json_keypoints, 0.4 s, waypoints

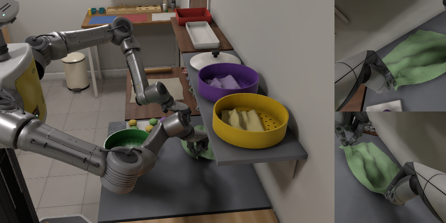R 718 11 44, 4 0 -100, 87 50 3, 0, tips 17 43 133, 18 59 134, 7 48 68, -11 47 60. L 683 210 42, 3 1 -100, -97 -24 -3, 0, tips 17 -43 133, 18 -58 134, 7 -49 67, -11 -46 60. Base. Camera 524 -1027 919, 6 84 -54, 100 -9 -3
{"right": {"points": [713.7, 10.9, 164.3, 709.5, 6.4, 44.0, 726.9, 16.3, 44.7], "thumb": [17.4, 43.2, 133.1], "index": [17.9, 58.6, 134.4], "middle": [7.1, 48.3, 67.7], "ring": [-10.9, 46.9, 60.2]}, "left": {"points": [679.1, 209.5, 161.9, 673.3, 208.0, 41.7, 692.6, 212.9, 42.3], "thumb": [17.4, -43.3, 133.1], "index": [17.8, -58.2, 134.2], "middle": [7.1, -48.7, 67.2], "ring": [-10.8, -46.2, 60.1]}, "base": [0.0, 0.0, 0.000]}

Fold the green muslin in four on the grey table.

{"right": {"points": [701.8, -55.9, 168.0, 702.8, -58.8, 47.6, 719.6, -48.0, 49.1], "thumb": [18.5, 54.0, 129.2], "index": [19.5, 48.0, 130.4], "middle": [7.0, 48.4, 67.8], "ring": [-10.9, 47.0, 60.2]}, "left": {"points": [647.0, 138.0, 166.1, 647.5, 137.8, 45.7, 666.6, 143.5, 47.5], "thumb": [18.5, -53.7, 129.1], "index": [19.2, -47.9, 130.2], "middle": [7.0, -48.0, 67.9], "ring": [-10.7, -46.3, 60.0]}, "base": [0.0, 0.1, 0.000]}
